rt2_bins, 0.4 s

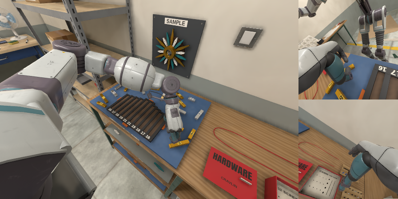R 556 -414 320, 0 0 -100, 100 0 0, 119, tips 21 -14 152, 30 130 154, 6 130 155. L 457 146 84, -7 -10 -99, 61 78 -12, 9, tips 24 -38 133, 26 -79 135, 8 -55 93. Base. Head 39 44. Camera 168 51 618, 56 45 -70, 63 -78 0

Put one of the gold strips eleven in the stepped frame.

0 128 128 128 128 128 128 0 128 128 128 128 128 128 128 128 128 138 98 126 128 128 130 236 128 128 128 128 128 128 128 128 128 128 128 128 128 128
